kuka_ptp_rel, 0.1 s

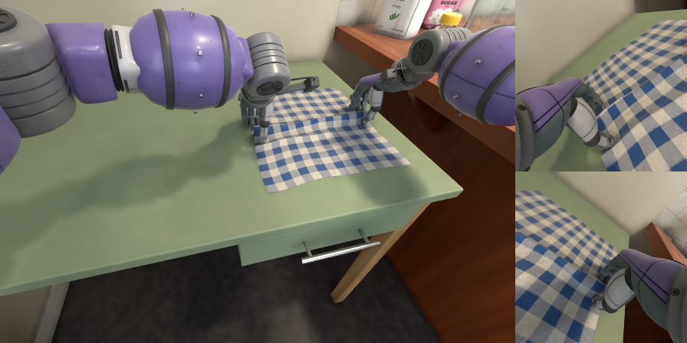R joints 123 30 -87 48 88 -50 -1, 758 -209 814, 2 1 -100, 94 33 2, 32, tips 16 29 122, 21 75 125, 4 78 124, -13 79 122. L joints 132 19 -104 81 59 -74 87, 669 50 815, 2 0 -100, -96 -29 -2, 62, tips 14 -9 124, 21 -86 125, 4 -87 125, -13 -86 122. Torso joints 264. Base. Head 6 46. Camera 207 8 1147, 69 7 -72, 10 -100 0

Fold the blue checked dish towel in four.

R: PTP_REL {A1 -0.01, A2 -0.03, A3 0.01, A4 -0.06, A5 0.02, A6 0.00, A7 -0.03}
R: GRIP(30.5)
R: SET_thumb({thumb_x 0.2, thumb_y -1.4, thumb_z 0.1})
R: SET_ring({ring_x 0.0, ring_y -1.0, ring_z -0.5})
L: GRIP(67.3)
L: SET_thumb({thumb_x -0.1, thumb_y -2.1, thumb_z 0.0})
L: SET_index({index_x 0.0, index_y 2.2, index_z -0.1})
L: SET_middle({middle_x 0.0, middle_y 1.5, middle_z 0.0})
L: SET_ring({ring_x 0.0, ring_y 1.2, ring_z 0.0})
